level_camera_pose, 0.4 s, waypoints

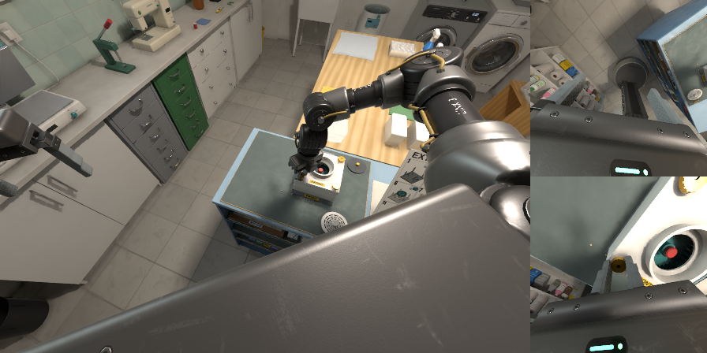R 140 621 398, 0 100 0, 87 0 49, 25. L -386 287 174, 0 100 0, 94 0 34, 110. Base. Head -20 58. Camera 739, 0 85 53, 100 0 0
R535655349500600500587500549025 L404572294500600500594500534110 B500500500 E500500

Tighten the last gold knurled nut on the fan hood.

R535655349500600500587500451000 L404572293500600500594500534110 E501500
